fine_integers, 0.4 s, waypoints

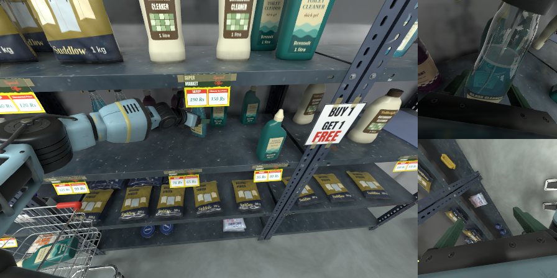R 273 -331 649, 49 20 -85, -87 9 -48, 110. L 774 164 997, 78 -41 -47, -46 -89 1, 79. Base. Head 10 39. Camera 175 15 1372, 76 14 -63, 17 -98 0
27272,-33150,64930,-18075,18803,-2780,11000,77368,16392,99741,24228,-5862,14547,7873,0,0,0,1754,6806

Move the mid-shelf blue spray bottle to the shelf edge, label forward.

27236,-33154,64927,-18072,18801,-2781,11000,76665,17568,100187,24334,-5189,14753,5900,2,1,1,1756,6805
